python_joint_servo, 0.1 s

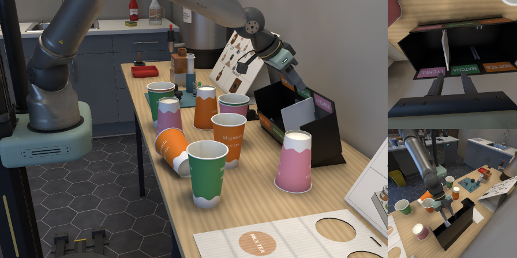R joints 52 39 40 87 -18 23 -13, 704 -243 204, 66 0 -75, 1 100 0, 40. Torso joints 521. Camera 180 -1163 502, 23 89 -39, 97 -25 0
arm.servo_j([0.899, 0.681, 0.700, 1.514, -0.306, 0.402, -0.223])
arm.gripper.move(0.040)
torso.move(0.521)

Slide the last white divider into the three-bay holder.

arm.servo_j([0.802, 0.607, 0.645, 1.526, -0.299, 0.417, -0.123])
arm.gripper.move(0.046)
